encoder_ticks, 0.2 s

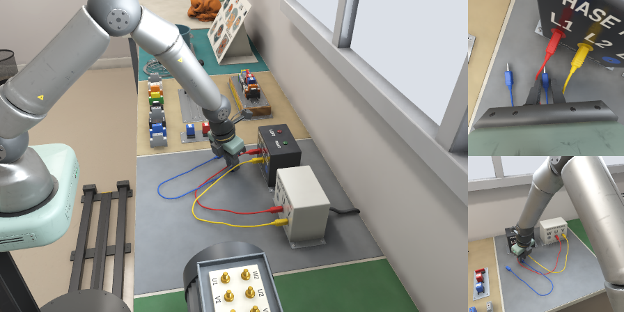R joints -3 43 11 106 -10 18 -10, 585 129 27, 22 12 -97, 49 -87 0, 21. Torso joints 528. Base. Camera 405 -787 753, 16 79 -60, 98 -19 0
2017,2542,2177,3253,1935,2248,1929,21,528,0,0,2048

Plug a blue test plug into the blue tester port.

2009,2557,2172,3243,1934,2241,1932,21,528,0,0,2048
